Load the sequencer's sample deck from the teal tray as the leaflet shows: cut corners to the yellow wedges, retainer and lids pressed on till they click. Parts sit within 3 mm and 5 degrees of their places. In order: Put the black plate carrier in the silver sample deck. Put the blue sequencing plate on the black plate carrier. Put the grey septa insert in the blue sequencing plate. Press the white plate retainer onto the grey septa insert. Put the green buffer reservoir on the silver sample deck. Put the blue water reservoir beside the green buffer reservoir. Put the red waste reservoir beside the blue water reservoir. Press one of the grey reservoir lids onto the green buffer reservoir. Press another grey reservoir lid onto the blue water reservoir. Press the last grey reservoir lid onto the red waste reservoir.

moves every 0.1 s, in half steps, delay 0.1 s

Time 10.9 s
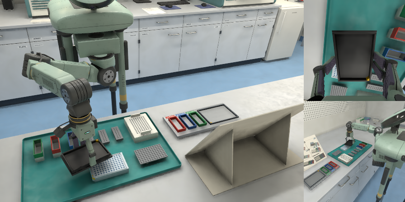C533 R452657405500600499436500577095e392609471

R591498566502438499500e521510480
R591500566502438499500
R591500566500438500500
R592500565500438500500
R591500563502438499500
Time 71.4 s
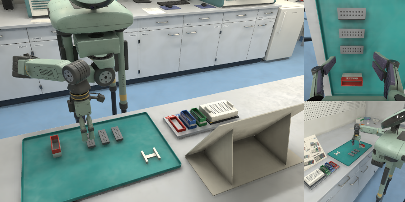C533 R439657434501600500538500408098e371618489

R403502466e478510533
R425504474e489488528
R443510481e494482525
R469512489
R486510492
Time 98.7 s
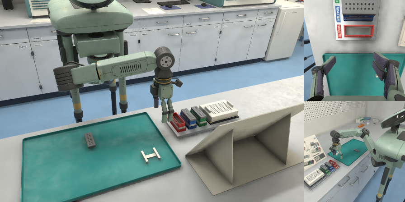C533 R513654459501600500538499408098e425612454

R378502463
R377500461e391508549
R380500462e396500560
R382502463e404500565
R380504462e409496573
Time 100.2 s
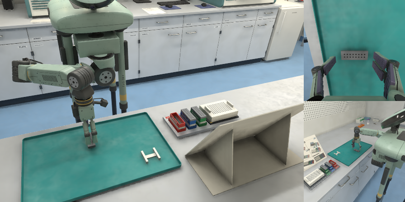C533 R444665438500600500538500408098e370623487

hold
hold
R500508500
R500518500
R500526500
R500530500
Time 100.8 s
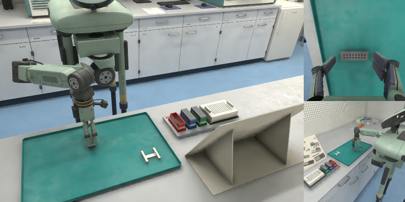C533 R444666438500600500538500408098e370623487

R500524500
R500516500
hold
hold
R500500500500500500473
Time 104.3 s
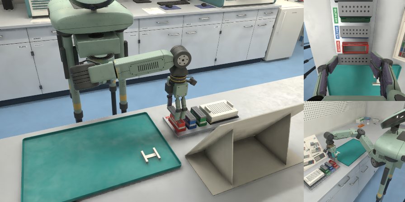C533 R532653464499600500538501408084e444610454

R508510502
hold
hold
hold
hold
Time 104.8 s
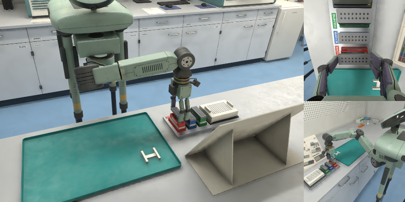C533 R535655465500600500538500408084e447611453

R500508500
R500516500
R500520500
R500520500
R500516500
R500512500
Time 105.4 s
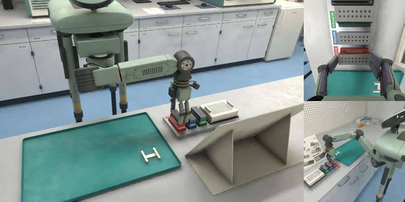C533 R535659465500600500538500408084e446612453

R500506500
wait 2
R500510500
R500516500
R500520500
R500524500
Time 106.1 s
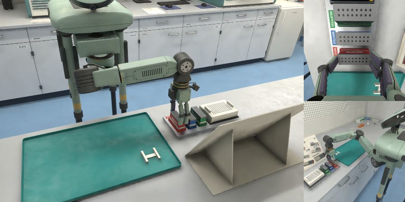C533 R535660465500600500538500408084e446613452

R500524500
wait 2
R500514500
R500504500501500502514
R500502500
hold
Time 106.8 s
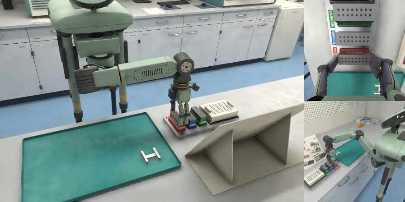C533 R535660465500600500538500408084e446613452

hold
hold
hold
R500498500
R500490500
R500478500500500500522
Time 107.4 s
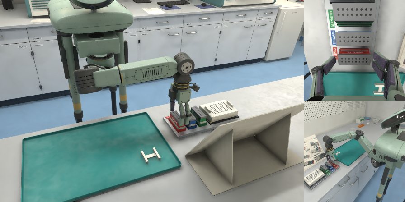C533 R535660465500600500538500408098e446613452

R500458500
R498438501
R489418509
R477412517
R468422525
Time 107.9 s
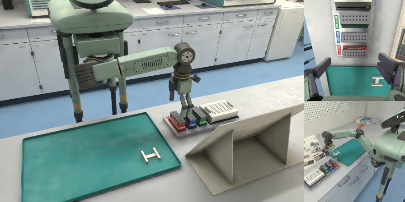C533 R534648465500600500538500408120e447607455

R463444528
R465464524
R474478519
R486488511
R494496506
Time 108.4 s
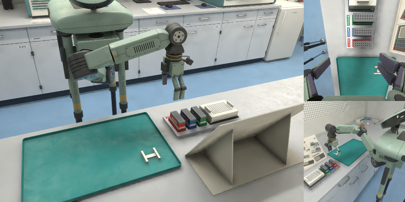C533 R526634472500600500538500408120e441601458

R498500501
hold
hold
hold
hold
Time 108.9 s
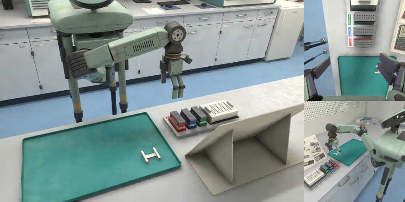C533 R525633472500600500538500408120e440600459

hold
hold
hold
hold
hold
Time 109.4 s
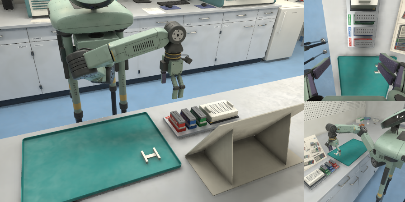C533 R525633472500600500538500408120e440600459

hold
hold
hold
hold
hold
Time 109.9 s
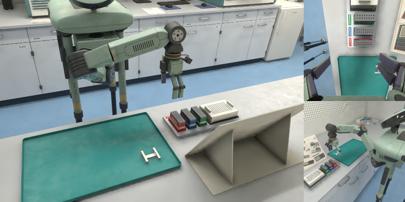C533 R525633472500600500538500408120e440600459

done
